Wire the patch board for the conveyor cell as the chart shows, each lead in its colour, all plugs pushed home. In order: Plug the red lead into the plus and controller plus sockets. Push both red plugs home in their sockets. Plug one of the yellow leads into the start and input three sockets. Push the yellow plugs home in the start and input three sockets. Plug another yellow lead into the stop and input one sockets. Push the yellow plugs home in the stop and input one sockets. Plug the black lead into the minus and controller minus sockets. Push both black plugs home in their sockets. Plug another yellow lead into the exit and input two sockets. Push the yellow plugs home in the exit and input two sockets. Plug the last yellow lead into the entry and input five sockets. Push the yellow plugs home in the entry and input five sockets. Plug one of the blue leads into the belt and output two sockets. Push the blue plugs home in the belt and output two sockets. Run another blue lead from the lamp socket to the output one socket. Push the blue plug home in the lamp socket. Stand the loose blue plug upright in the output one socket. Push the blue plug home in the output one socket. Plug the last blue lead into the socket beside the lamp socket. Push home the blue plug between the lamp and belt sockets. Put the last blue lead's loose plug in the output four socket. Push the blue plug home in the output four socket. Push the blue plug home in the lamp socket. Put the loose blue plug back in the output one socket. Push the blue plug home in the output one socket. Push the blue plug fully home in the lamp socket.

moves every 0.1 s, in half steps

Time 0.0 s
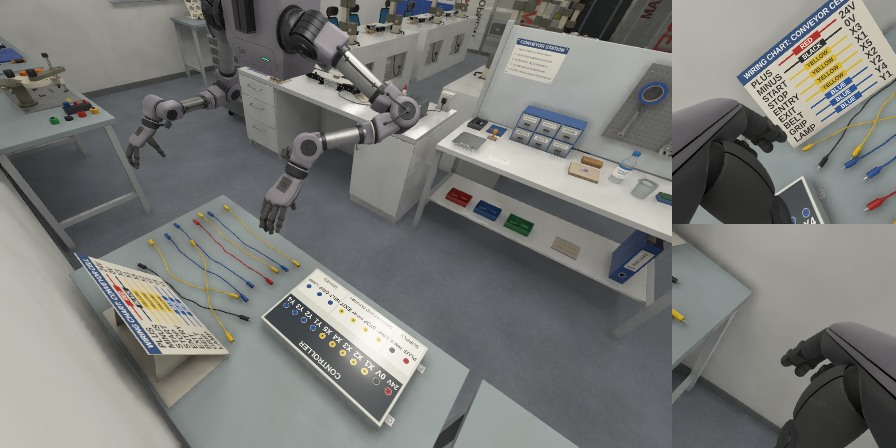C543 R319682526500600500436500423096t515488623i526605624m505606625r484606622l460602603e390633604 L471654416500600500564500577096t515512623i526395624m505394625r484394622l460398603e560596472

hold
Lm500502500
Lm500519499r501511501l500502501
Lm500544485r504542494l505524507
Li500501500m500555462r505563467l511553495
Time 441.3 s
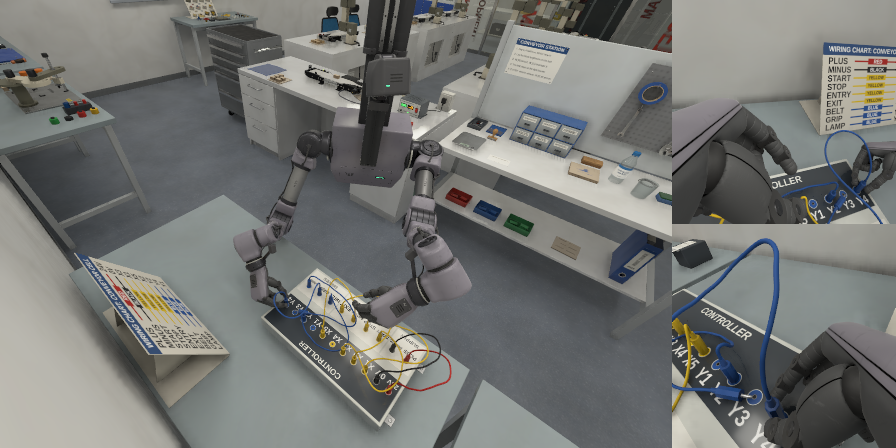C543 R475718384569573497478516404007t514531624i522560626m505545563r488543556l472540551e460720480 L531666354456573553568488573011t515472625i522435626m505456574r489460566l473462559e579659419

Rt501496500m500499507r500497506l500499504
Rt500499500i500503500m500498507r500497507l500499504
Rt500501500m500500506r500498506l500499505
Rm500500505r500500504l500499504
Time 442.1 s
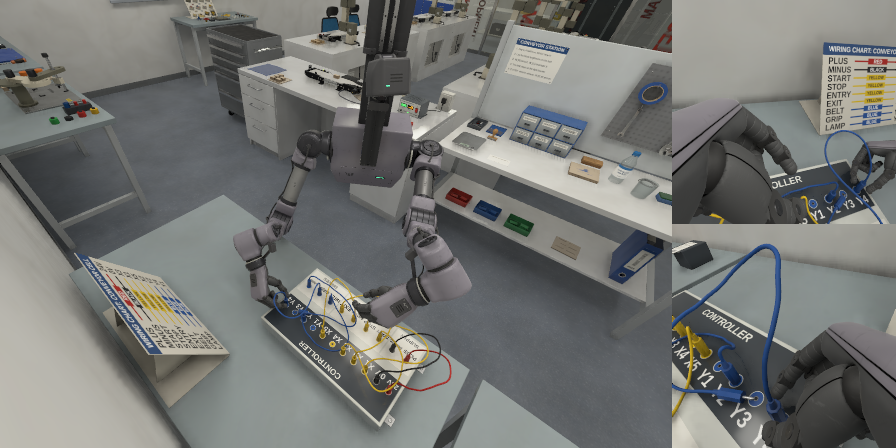C543 R475717384569573497478516404010t515529624i522564626m505543574r489540566l473538559e459720480 L531666354456573553568488573011t515472625i522435626m505456574r489460566l473462559e579659419

hold
hold
R498488501
R497478499t500502500i500497500
R499480498t500505500i499494500
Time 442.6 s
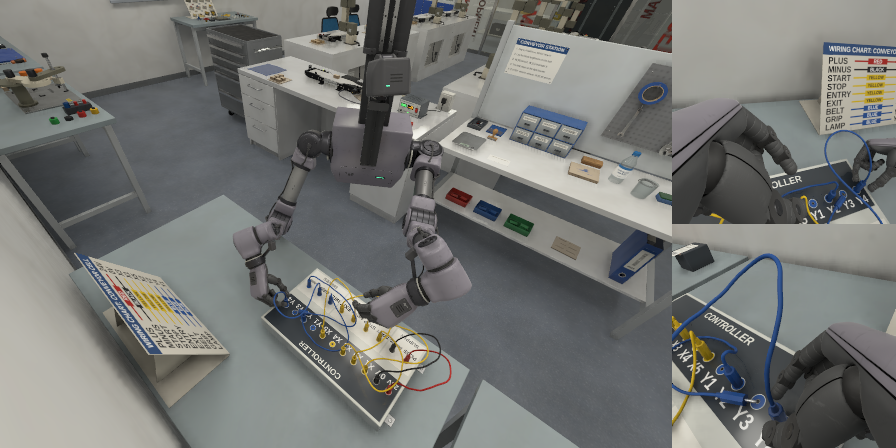C543 R475714384569573496478516404009t515529624i522563626m505543574r489540566l473538559e458719479 L531666354456573553568488573011t515472625i522435626m505456574r489460566l473462559e579659419

Rt500505500i499493500
Rt500505500i499493500
Rt500505500i499493499
Rt500505500i499493499
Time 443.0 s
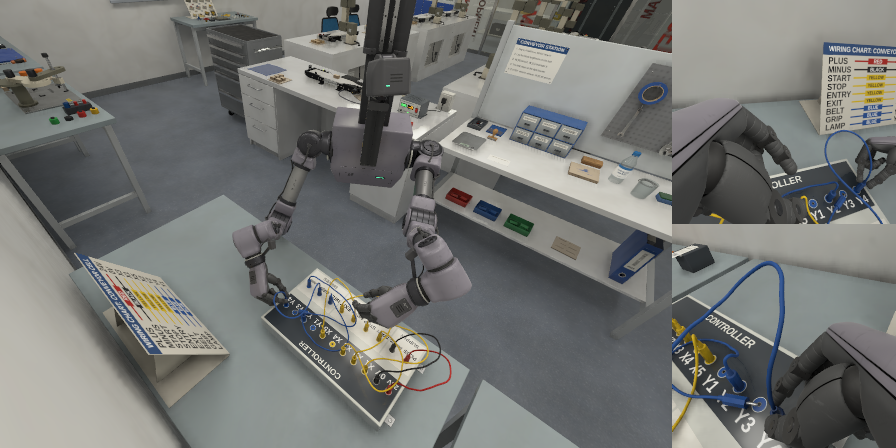C543 R475713384569573497478516404000t515535625i521555626m505543574r489540566l473538559e458719478 L531666354456573553568488573011t515472625i522435626m505456574r489460566l473462559e579659419

Rt500503500
Rt500504498i499494498
Rt501509497i499490496m500500497r500501498l500500498
Rt502515495i499484494r500500497
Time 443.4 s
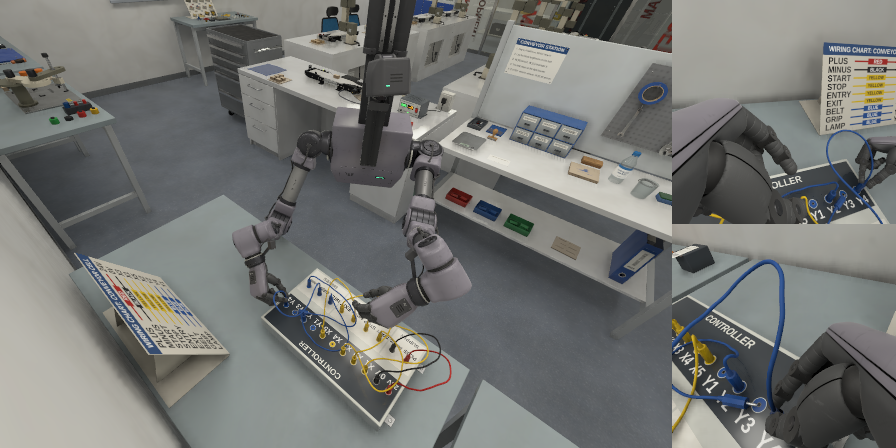C543 R475713384569573497478516404000t515536625i521553626m505543574r489540566l473538559e458719478 L531666354456573553568488573011t515472625i522435626m505456574r489460566l473462559e579659419

Rt502515495m500500497r500500497l500500497
R498506501m500500497r500500497
R499510503m500500497r500500497l500500498
R501516504t502516495i499485493m500500497r500500497l500500498
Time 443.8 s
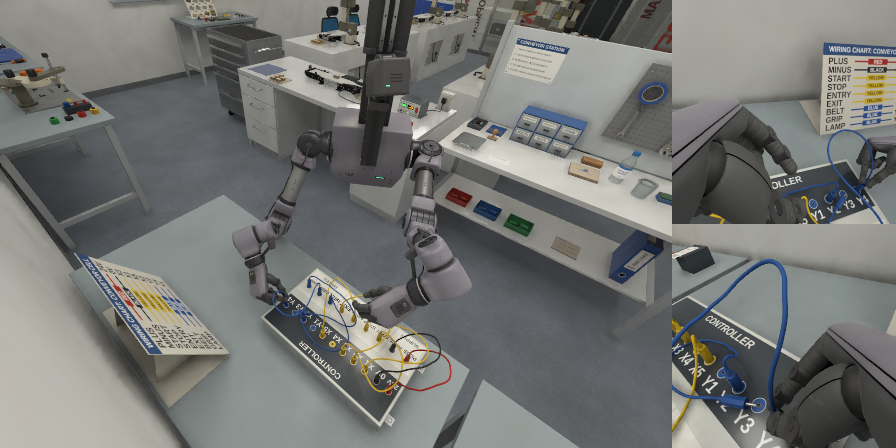C543 R475713384569573496478516404000t514536624i521551626m505543569r489540561l473538556e458719479 L531666354456573553568488573011t515472625i522435626m505456574r489460566l473462559e579659419

R502518506m500500497r500501497l500500498
R502520506i499485493m500500497r500501497l500501498
R501522509m500500497l500501498
R503522508m500500497r500501498l500501498
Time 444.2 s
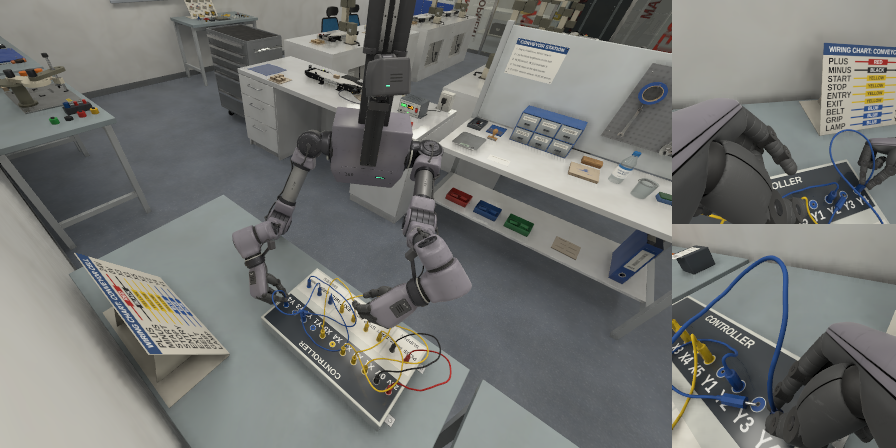C543 R475714384569572496478515404000t515536625i521551626m505543565r488541558l473538553e458719480 L531666353456573553568488573011t515472625i522435626m505456574r489460566l473462559e579659419

R504522507
R503522505m500501499r500501499l500501498
R502522503
R499522503
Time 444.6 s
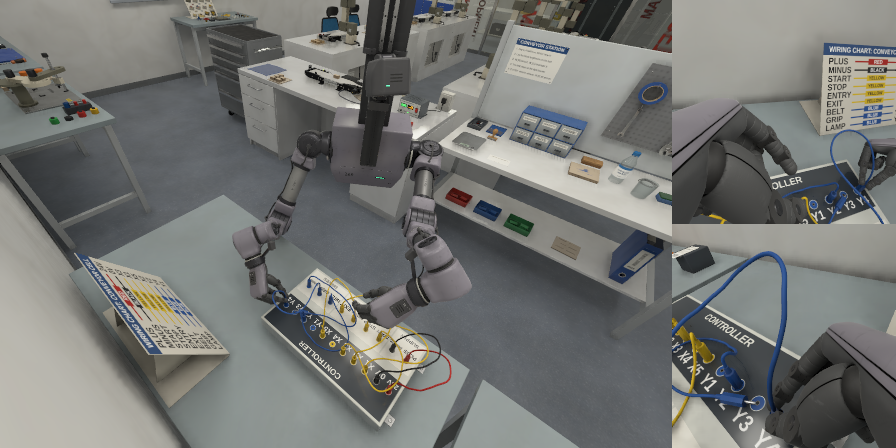C543 R475715384569572496478516404000t515536625i521551626m505544563r488542556l472539551e459720480 L531666353456573553568488573011t515472625i522435626m505456574r489460566l473462559e579660419

hold
R499514506
R499514510
hold
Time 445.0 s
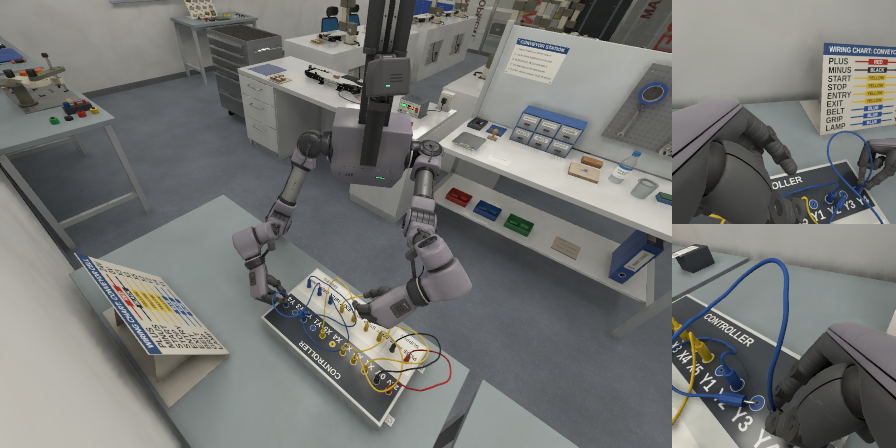C543 R475715384569572496478516404000t515537625i521551626m505544563r488542556l472540551e458720480 L531666353456573553568488573011t515472625i522435626m505456574r489460566l473462559e579660419

R500514507
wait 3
R500508507t501515495i499485494
R500504507t501507497i500494497m500500503r500499503l500499503
R499502506t500496499i500506499m500498507r500497506l500498507
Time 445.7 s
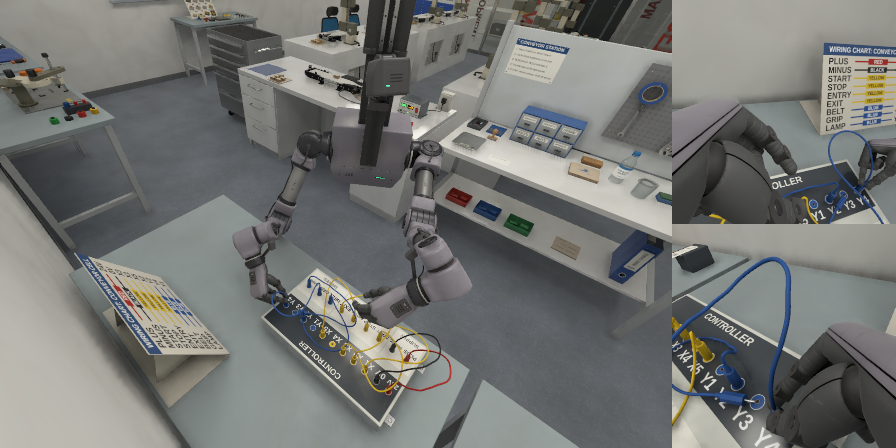C543 R475715384569572496478516404000t515537624i521553626m505544563r488542556l472540551e458720480 L531666353456573553568488573011t515472625i522435626m505456574r489460566l473462559e579660419

R496502505t500491500i501513500m500499508r500498507l500499506
R491498504t500490501i501512500m500499507r500499506l500499505
R486494504i501510500m500501505r500500504l500500503
R480484506t500497500i500503499
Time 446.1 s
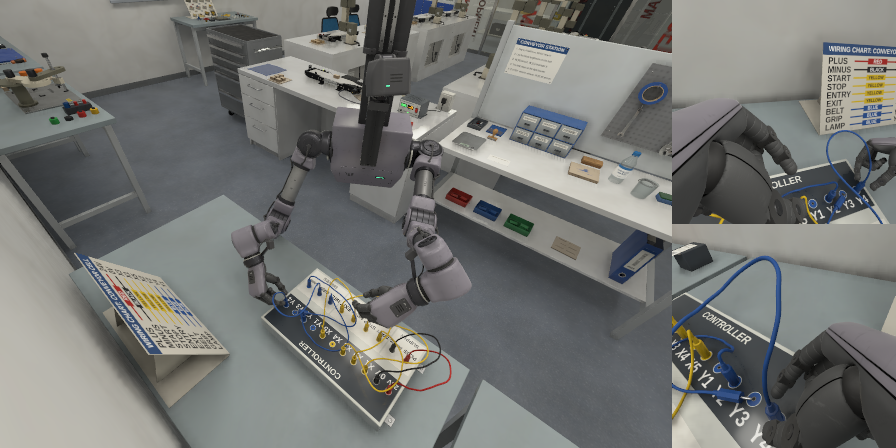C543 R473714385569573497478516404011t515528624i522566626m505543573r489540565l473538558e456719480 L531666354456573553568488573011t515472625i522435626m505456574r489460566l473462559e579659419

R477480516498498501500i500499500l500500501
R488482537497492499500r500500501
R510490558498488497500
R537502562497488495500
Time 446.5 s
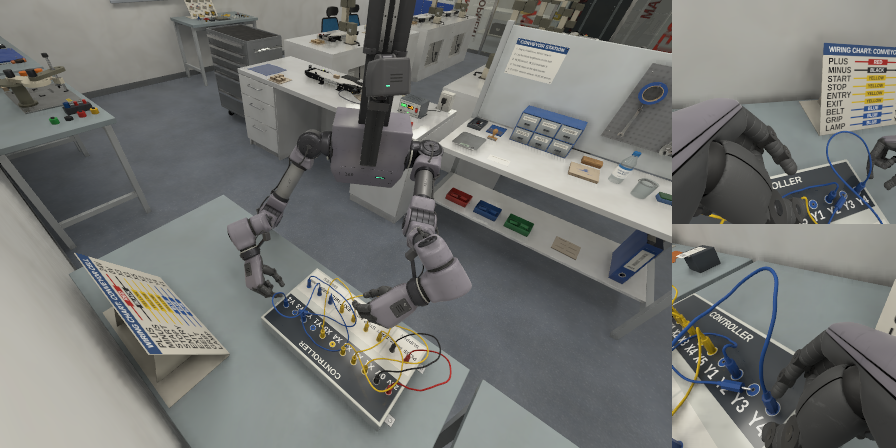C543 R471711392569572499482515403012t515528624i522565626m505544574r489540566l473538559e447717487 L531666353456573553568488573011t515472625i522435626m505456574r489460566l473462559e579659419

R556516554495488496500
R570526540495488496500
R572528531498488497500
R559524520
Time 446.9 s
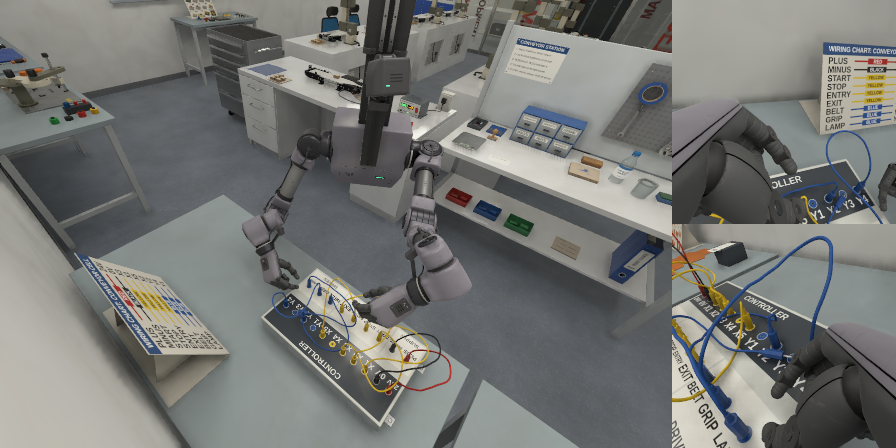C543 R484715402571571502490512401012t515528624i522565626m505544574r489540566l473538559e455723494 L531666354456573553568488573011t515472625i522435626m505456574r489460566l473462559e579659419

R544516512
R532510505
R523504502
R513502501
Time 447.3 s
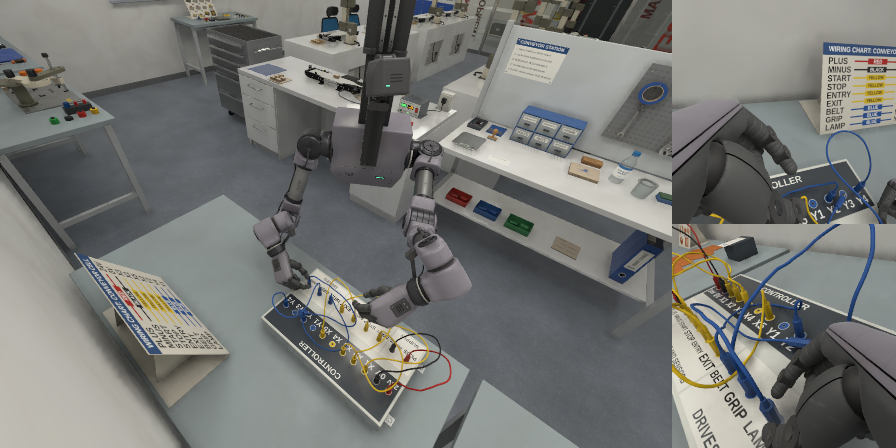C543 R491717403571571503491512401012t515528624i522565626m505544574r489540566l473538559e467728494 L531666354456573553568488573011t515472625i522435626m505456574r489460566l473462559e579659419

hold
hold
hold
R502484499
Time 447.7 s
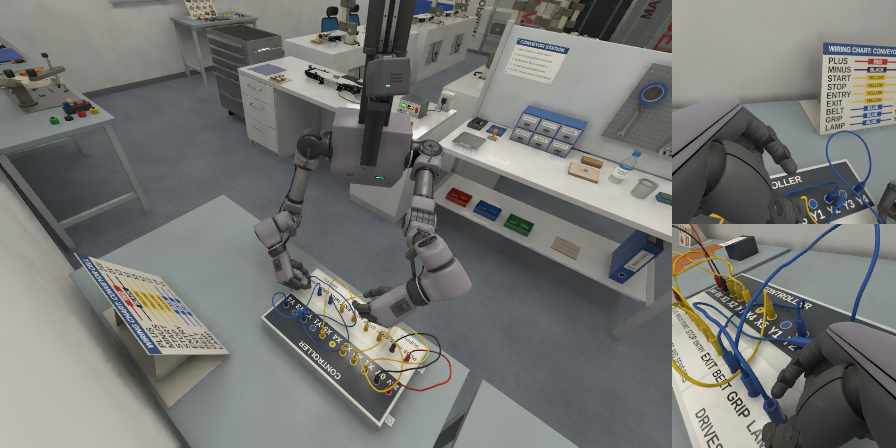C543 R492717404571571503491513401012t515528624i522565626m505544574r489540566l473538559e468728494 L531666354456573553568488573011t515472625i522435626m505456574r489460566l473462559e579659419

R503470498t500501500i500498500
R502474499t500504500i499494500
hold
Rt500504500i499494499
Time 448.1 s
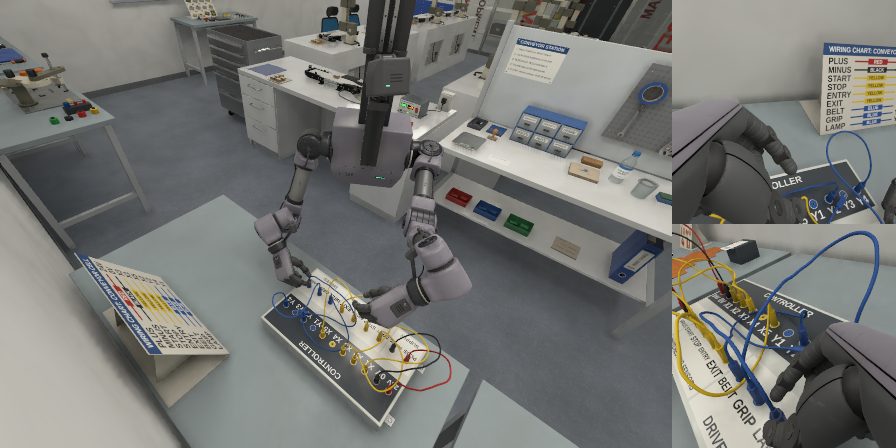C543 R493713403571571503491513401008t515530624i522561626m505544574r489540566l473538559e467727491 L531666353456573553568488573011t515472625i522435626m505456574r489460566l473462559e579659419

Rt500503500i499494499
Rt500503500i500495500
Rt500504500i500496500
Rt500504500i500496500
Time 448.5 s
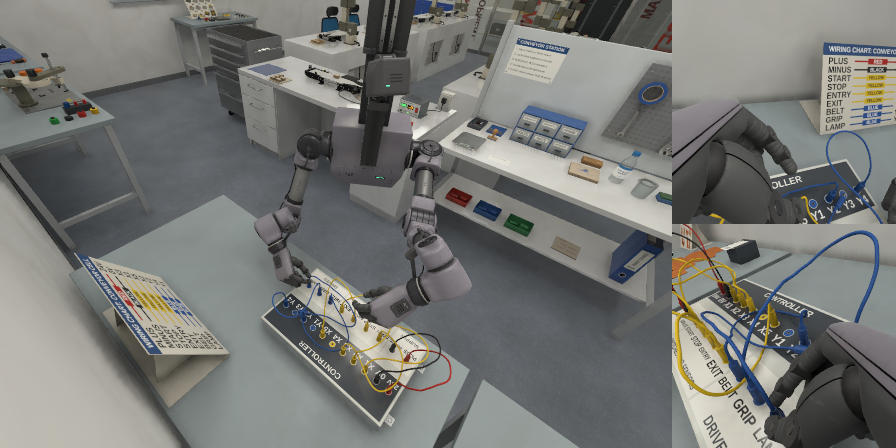C543 R493713403571571503491513401000t515534624i521554626m505544574r489540566l473538559e467727491 L531666354456573553568488573011t515472625i522435626m505456574r489460566l473462559e579659419

Rt500504500i500495500
Rt500501499i500497499
Rt501506498i500493497m500500498r500500498l500500499
Rt501513496i499487494m500500497r500500497l500500497
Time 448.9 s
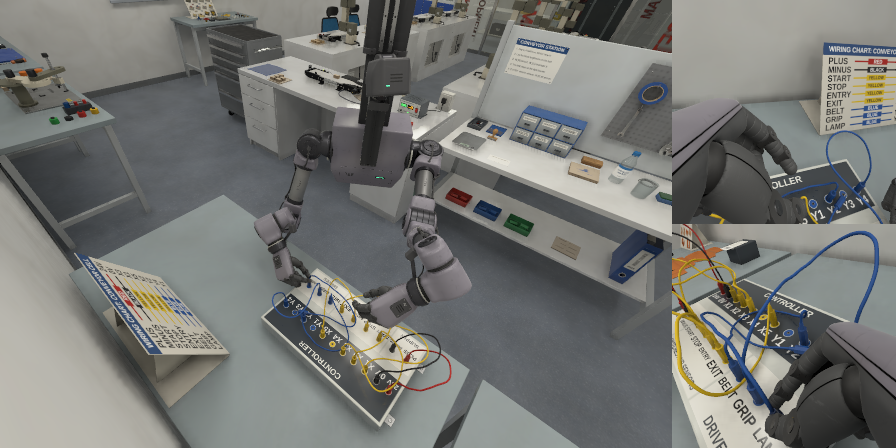C543 R493713403571571503491513401000t515535624i521552626m505544574r489540566l473538559e467727491 L531666354456573553568488573011t515472625i522435626m505456574r489460566l473462559e579659419

Rt502515496i499486494m500500497
R500504500m500500497r500500497
R499510503t502514496m500500497r500500497l500500498
R499514503t502514495i499485494m500500497l500500498
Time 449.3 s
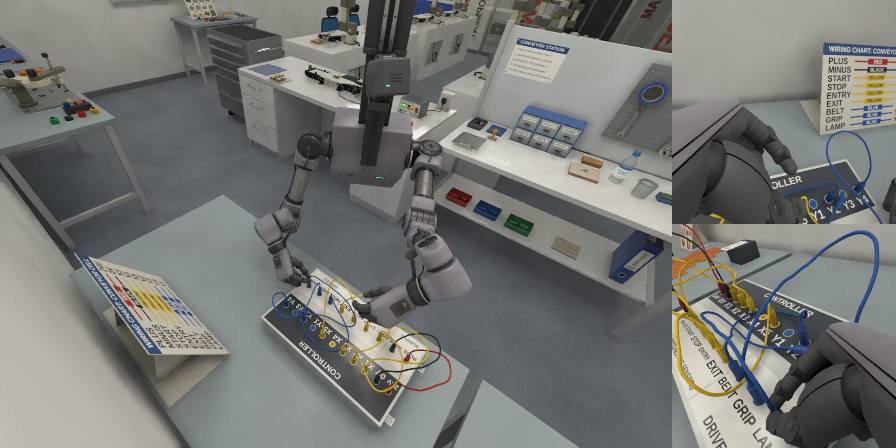C543 R493713403571571503491512401000t515537624i521552625m505544570r489540562l473538556e467727492 L531666354456573553568488573011t515472625i522435626m505456574r489460566l473462559e579659419

R499518506m500500497r500500497l500500498
R500520507t501515495m500500497l500501498
R503520508m500500497r500501497l500501498
R504518507
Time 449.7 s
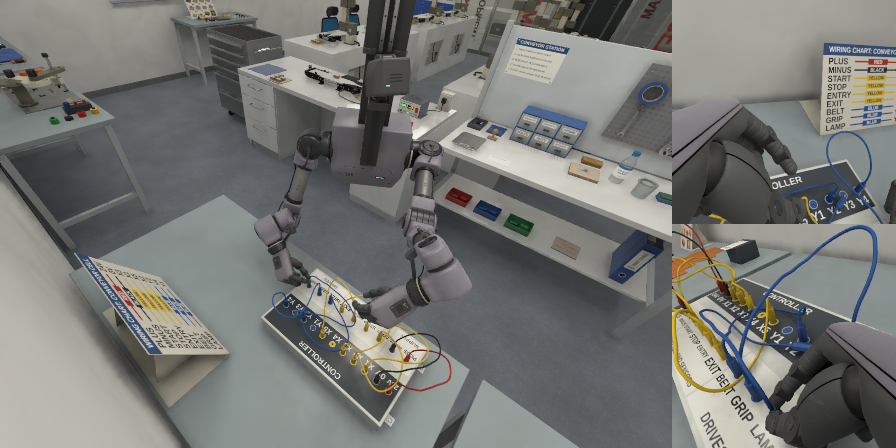C543 R492715404571570502491512401000t515537624i521552626m505544566r489540559l473538553e467727493 L531666353456573553568488573011t515472625i522435626m505456574r489460566l473462559e579660419

Rm500500497r500501498l500501498
R502514503
R503516501
Rm500501499r500501499l500501499
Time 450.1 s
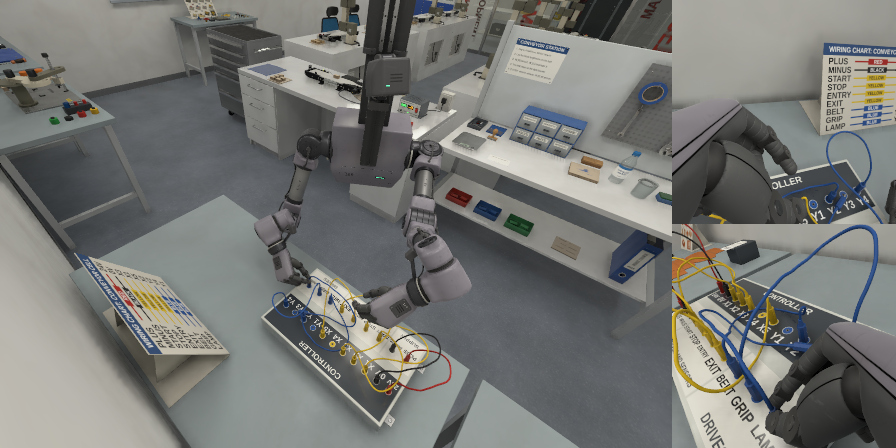C543 R492715403571570502491512401000t516537624i521552626m505544563r488541557l472539552e467727493 L531666353456573553568488573011t515472625i522435626m505456574r489460566l473462559e579660419

R499514503
R499514506
R500514507
hold
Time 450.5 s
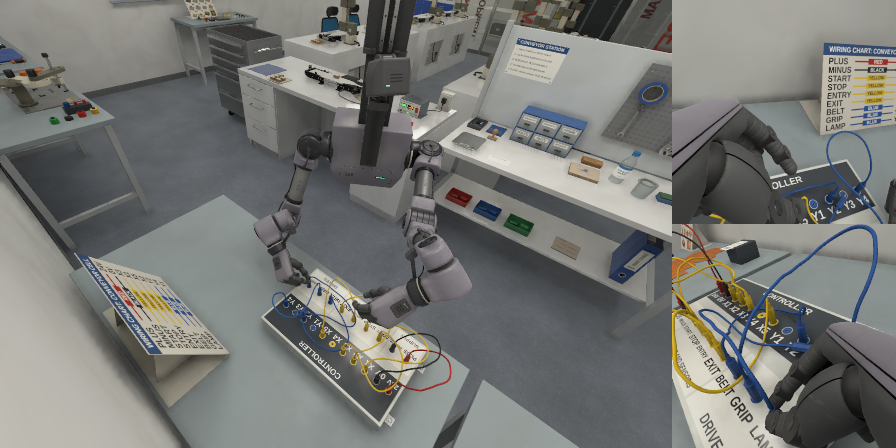C543 R492715403571570502491512401000t516537624i521553626m505545563r488542556l472540551e466727493 L531666353456573553568488573011t515472625i522435626m505456574r489460566l473462559e579660419

hold
R500508507t501512496i499487494m500500501r500501500
R500504507t500504498i500497497m500499505r500499504l500499503
R502504506t500494500i501508499m500499509r500499505l501498506
R502502503t499490501i501511500m500501508r500497507l500499506
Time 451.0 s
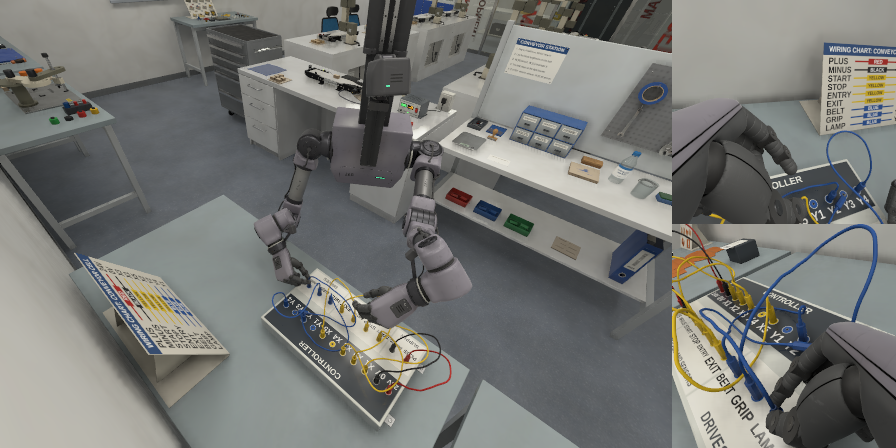C543 R492715404571570503491512401000t516538624i521555626m505544566r488542558l472540552e466727493 L531666353456573553568488573011t515472625i522435626m505456574r489460566l473462559e579660419

R507496503t499489501i501511500m500500506r500499507l500499505
R511486502t500494500i501509500m500500504l500499503
R518484502t500498500i500502500m500499502l500499502
R520488501
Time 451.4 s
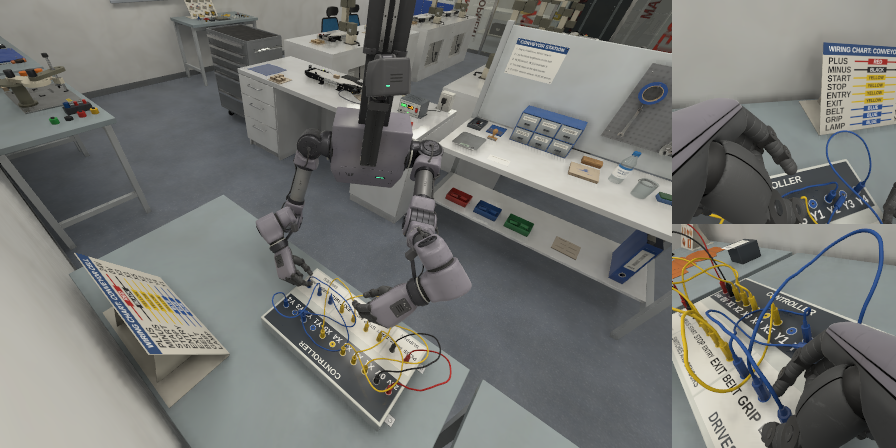C543 R494713405571571503491513401013t515528624i522567625m505544574r489540566l473538559e470728492 L531666354456573553568488573011t515472625i522435626m505456574r489460566l473462559e579659419

R516494502
Ri500499500
hold
Rt500503500i500499500
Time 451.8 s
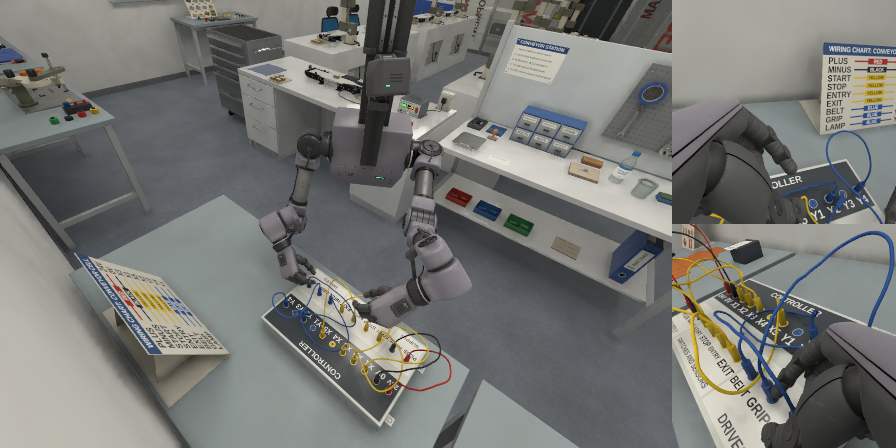C543 R496712405571571503491513401012t515527624i522565625m505544574r489540566l473538559e473728490 L531666354456573553568488573011t515472625i522435626m505456574r489460566l473462559e579659419

Rt500505500i500496500
Rt500505500i500496500
Rt500505500i500495500
Rt500505500i500495500
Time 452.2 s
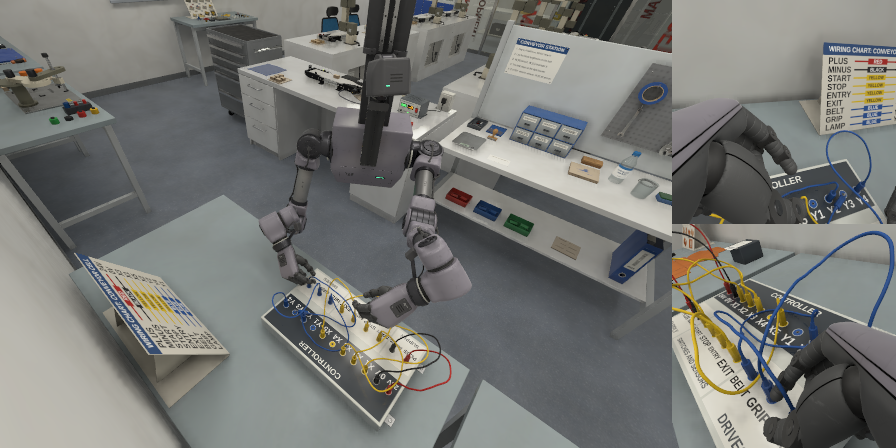C543 R496712405571571503491513401005t515533624i522561625m505544574r489540566l473538559e473728490 L531666354456573553568488573011t515472625i522435626m505456574r489460566l473462559e579659419

Rt500505500i500495500
Rt500505500i500495500
Rt500505500i500495500
Rt500505500i500495500
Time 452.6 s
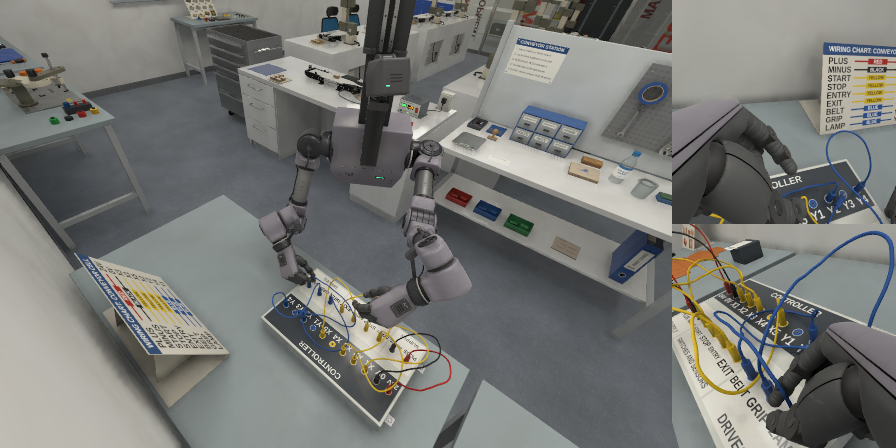C543 R496712405571571503491513401000t515539625i521555626m505544574r489540566l473538559e473728490 L531666354456573553568488573011t515472625i522435626m505456574r489460566l473462559e579659419

Rt500505500i500495500
Rt500506500i500494499
Ri499493498
Rt500504499i499495498
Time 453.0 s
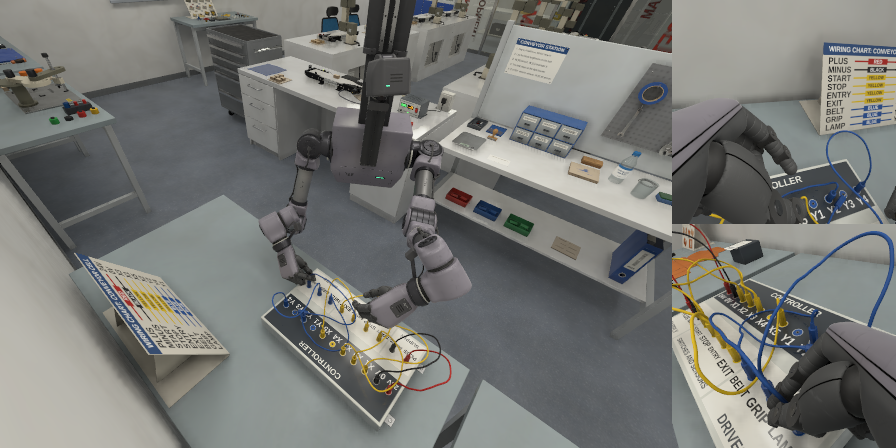C543 R496712405571571503491513401000t515542625i521552626m505544574r489540566l473538559e473728490 L531666354456573553568488573011t515472625i522435626m505456574r489460566l473462559e579659419

Rt501509497i499490497m500500499r500500499l500500499
Rt502514495i499485494m500500497r500500497l500500497
Rt502517493i498482492
Rm500500497r500500497
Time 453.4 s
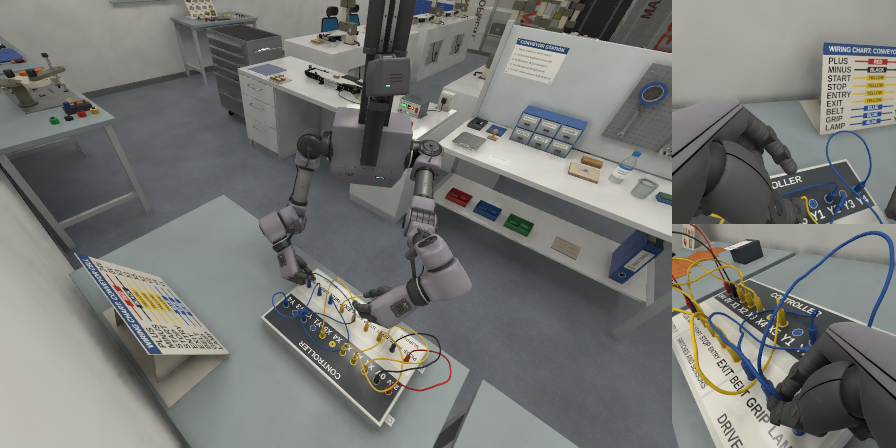C543 R496712405571571503491513401000t513544625i521551626m505544572r489540564l473538557e473728490 L531666354456573553568488573011t515472625i522435626m505456574r489460566l473462559e579659419

Rm500500497r500500497l500500498
Rm500500497l500500498
Rm500500497r500500497l500500498
Rm500500497l500501498
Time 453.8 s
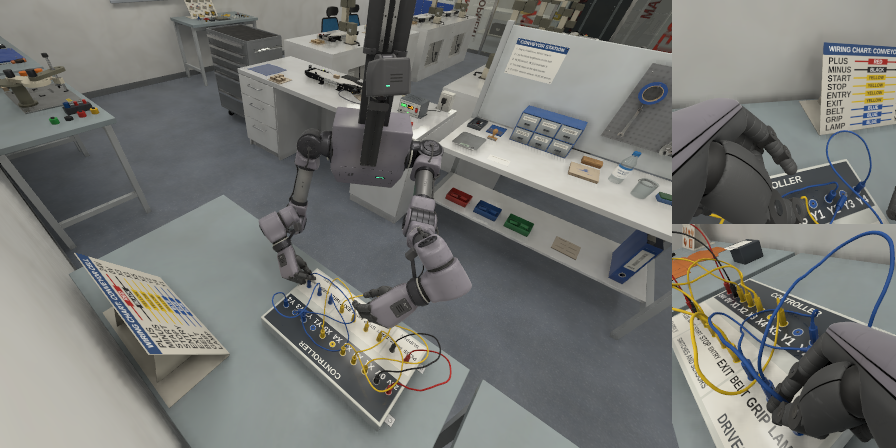C543 R496712405571571503491513401000t512545624i521550625m505544568r489540560l473538555e473728490 L531666354456573553568488573011t515472625i522435626m505456574r489460566l473462559e579659419

Rm500500497r500501497l500501498
Rm500500497r500501497l500501498
Rm500500497l500501498
Rm500501498r500501498
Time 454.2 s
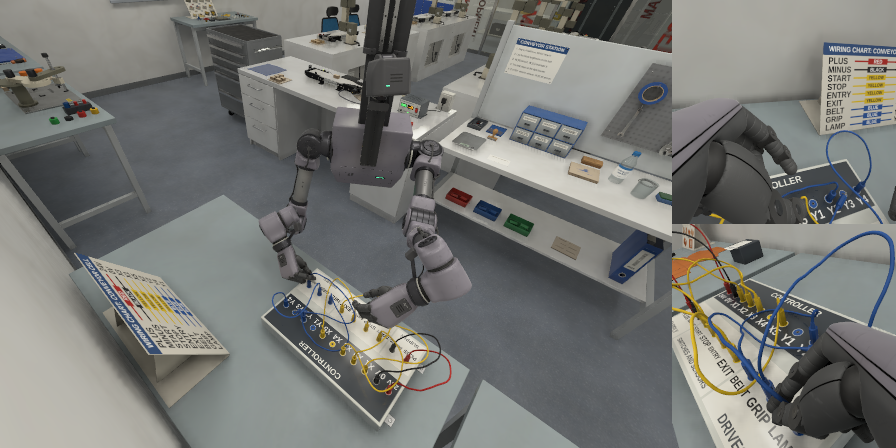C543 R496712405571571503491513401000t512545624i521550625m505544565r488541557l473539552e473728490 L531666354456573553568488573011t515472625i522435626m505456574r489460566l473462559e579659419

Rl500501499
Rm500501499r500502499l500501499
hold
hold
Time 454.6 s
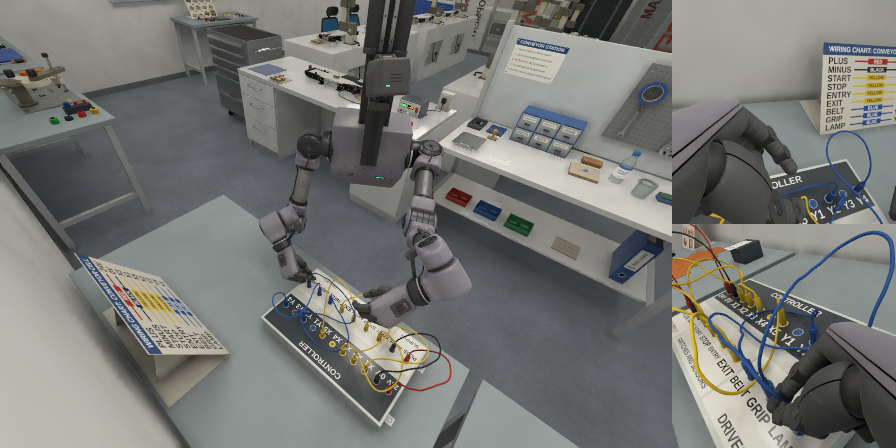C543 R496712405571571503491513401000t512545624i521550625m505545563r488543555l472540551e473728490 L531666354456573553568488573011t515472625i522435626m505456574r489460566l473462559e579659419

hold
hold
hold
hold
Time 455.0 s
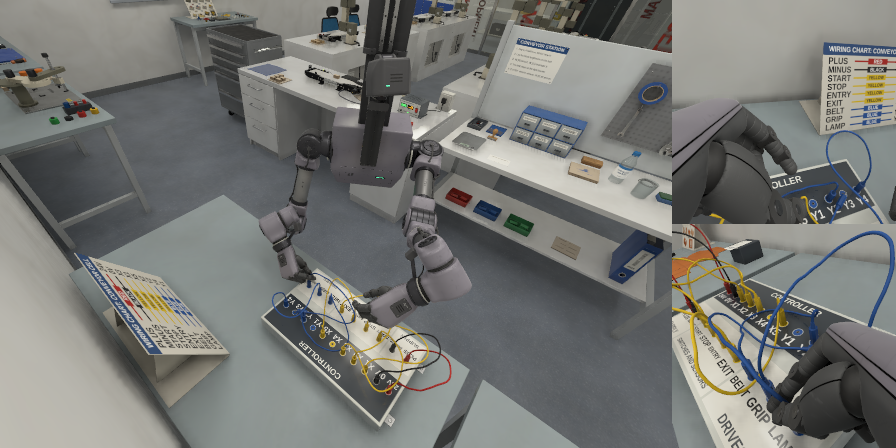C543 R496712405571571503491513401000t512545624i521550625m505545563r488543555l472540551e473728490 L531666354456573553568488573011t515472625i522435626m505456574r489460566l473462559e579659419

hold
hold
hold
R500492500
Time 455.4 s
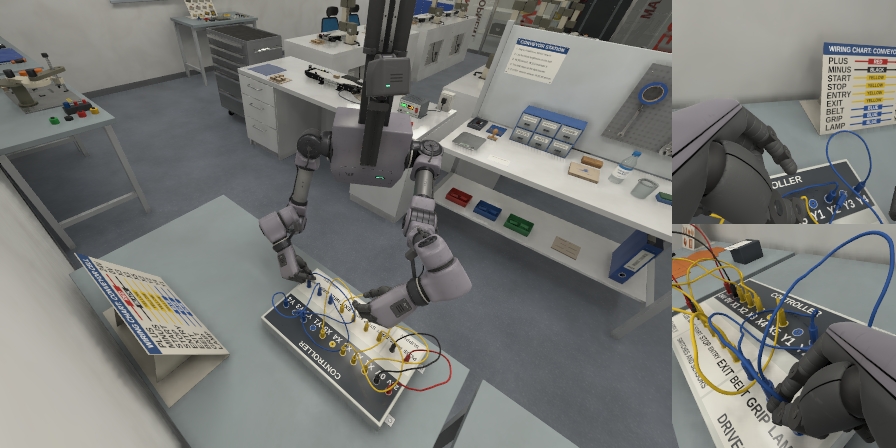C543 R496712405571571503491513401000t512545624i521550625m505545563r488543555l472540551e473728490 L531666354456573553568488573011t515472625i522435626m505456574r489460566l473462559e579659419

R500484500 Lt500503500i500497500
R502474499t505514495
R502464496497500499500t505514495
R503450493
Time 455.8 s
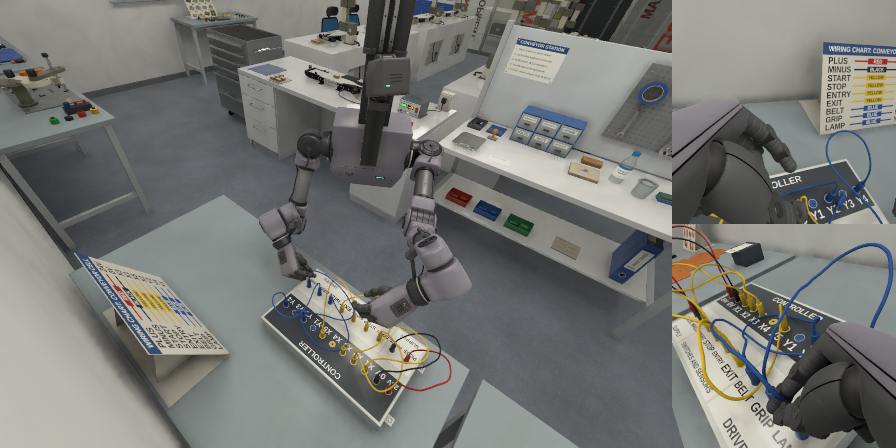C543 R497709405571571503491513401000t511545624i521549625m505545563r488543555l472540551e473727487 L531666354456573553568488573015t515475625i522433626m505456574r489460566l473462559e579659419

R505442489496500501500
R509438484494500502500 L503506501500502500500
R513440479492502503500 L507512500500504500500
R514444474489504502500 L510514501500504500500
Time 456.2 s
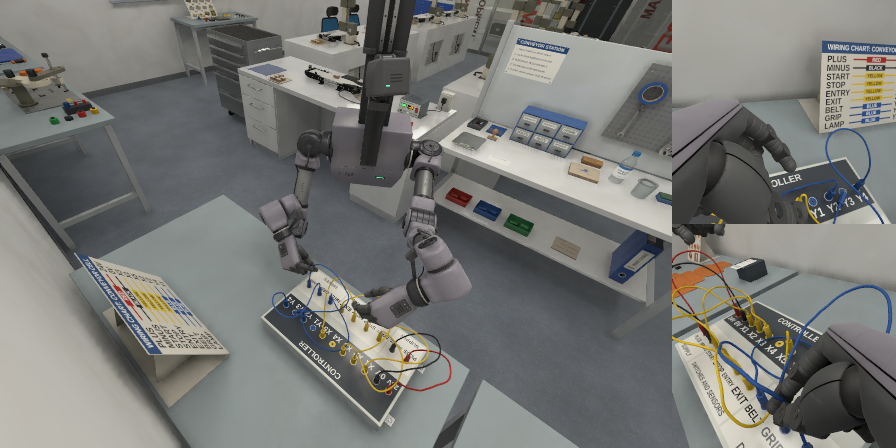C543 R498696402570571499491508401000t511545624i521548625m505545563r488543555l472540551e476724478 L531667354457573554569488572016t515475625i522433626m505456574r489460566l473462559e579660419

R514448471488506501500 L507514500500504500500
R515448468488506501500 L507514500500504500500
R515448468489506502500 L507514500500504500500
R515446466489506502500 L509512499500504500500
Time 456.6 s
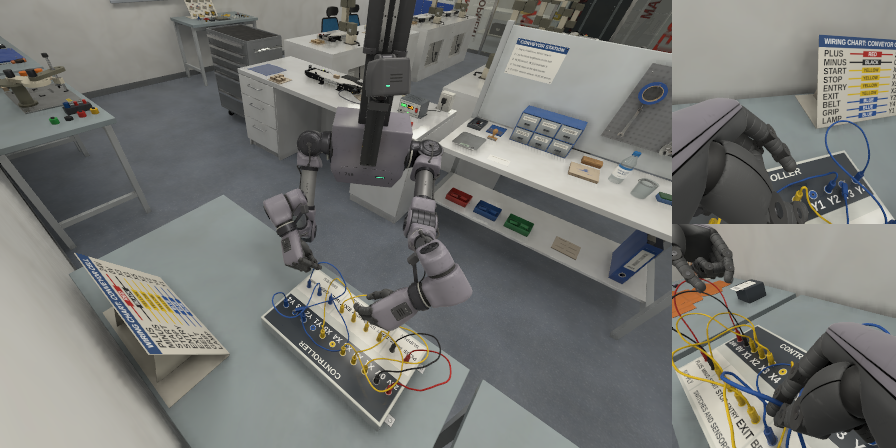C543 R501687396570571491486501401000t509544624i520546624m505545563r488543555l472540551e487720468 L533670355459573555571488570016t515475625i522433626m505456574r489460566l473462559e580661419

R516444463489506502500 L509512499500504500500
R515444461489506502500 L507512500500504500500
R515442461488506501500 L506512498500504500500
R511440459490508499500i500494497 L508512497500506500500
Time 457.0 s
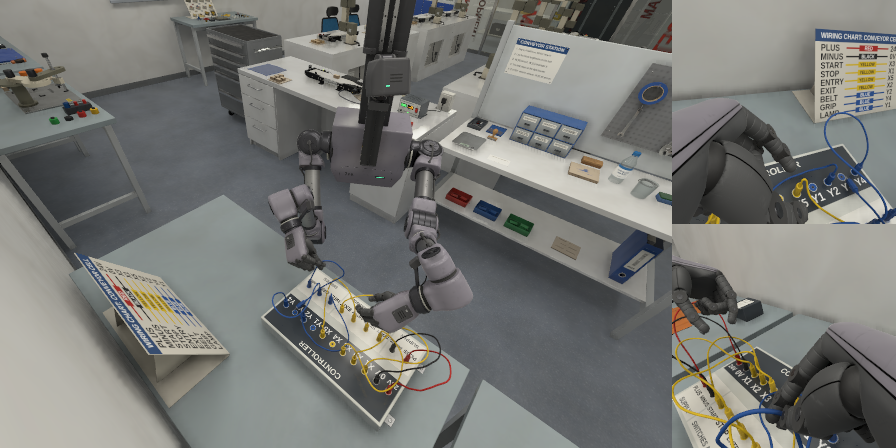C543 R504677389569570483482494402000t509547623i520539621m505545562r488543555l472540551e496714459 L535673355460572556573488567016t515475625i522433626m505456574r489460566l473462559e581662419

R511454459493508500500 L508512497500506500500
R510464462493510500500 L508516502501506502500
R507464467493512500500 L509518506
R503462469493512500500t506501500i500504502m500499502r500499502l500500501 L511518502500504500500
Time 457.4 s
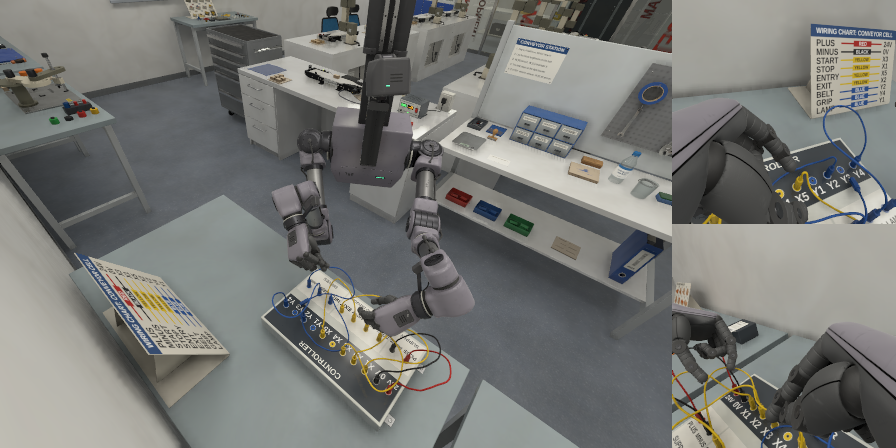C543 R506668380568569475476489404000t509548623i520540622m505545562r488543555l472540551e502706453 L536676355462572558575488565016t515475625i522433626m505456574r489460566l473462559e582662419

R502466470494510499500m500499504r500498504l500499503 L510516501500506500500
R499472477494508499500t506501500i500504502m500499505r500498505l500498504 L510516501500506500500
R497476481496508498500t505497501i500507503m500499506r500498505l500498505 L511518502500506500500
R496482486497506499500t504496501m500499506r500499505l500499504 L509516503
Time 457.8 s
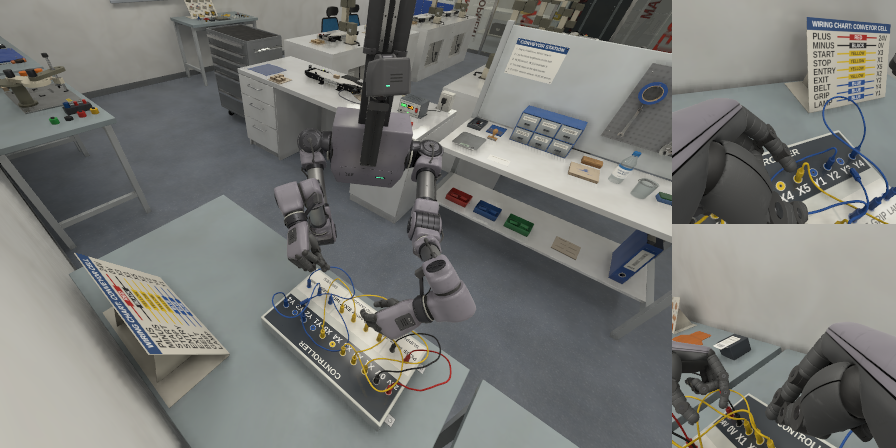C543 R506661375567568468470486406000t510546623i520543623m505544568r488541561l473538555e505702449 L539679355464572559578488562016t515475625i522433626m505456574r489460566l473462559e583662419

R497486488497506499500i501507503m500499505r500499504l500499504 L508514502500504500500
R497490492t504500500i500504502m500500503 L506512501500504500500
R499494496499504498500i500503501m500501500r500500499l500501500 L506510501
Rt503496501i501507503m500501500r500501500l500501500 L503504501500502500500
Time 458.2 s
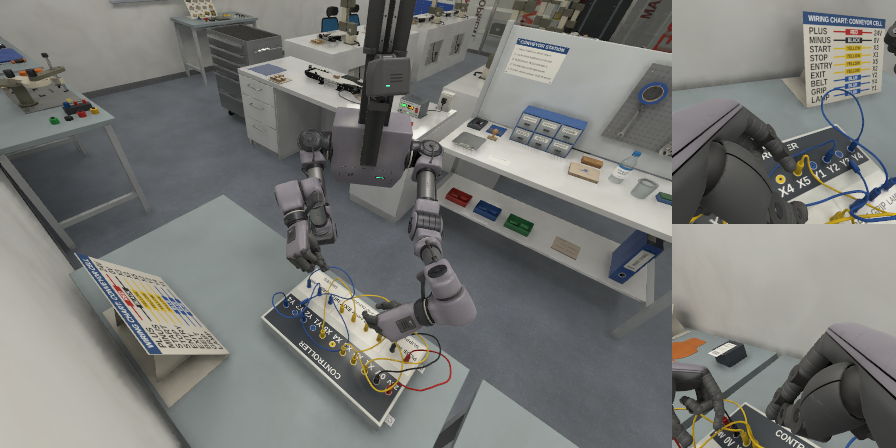C543 R505659373566567465467485407000t510546623i520543623m505544572r489540564l473538558e505700448 L540682356465572560579488560016t515475625i522433626m505456574r489460566l473462559e584662419

R500500500t503500500i500504502r500501500
Rm500500499r500500499l500500499
Rt502496501i501508503m500499500r500499500l500499499 L500500500
Rm500499501r500499501l500499500
